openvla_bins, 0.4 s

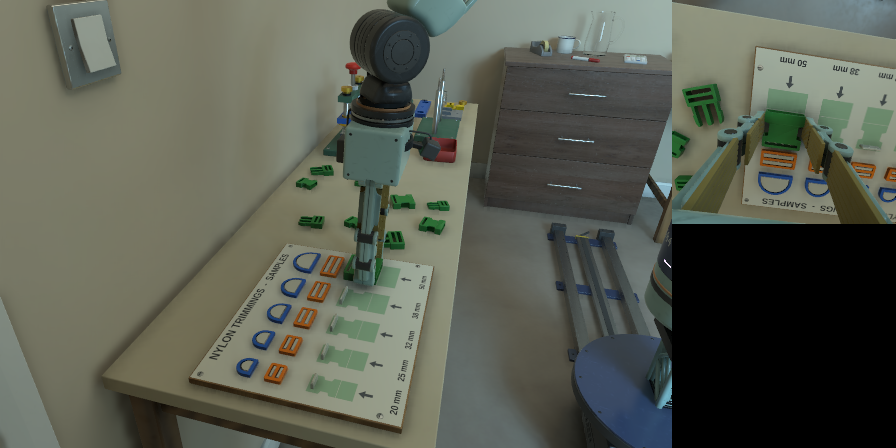R 55 59 820, -4 87 49, -27 46 -85, 58. Camera 484, 1 -88 -48

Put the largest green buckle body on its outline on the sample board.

128 128 128 128 128 128 106
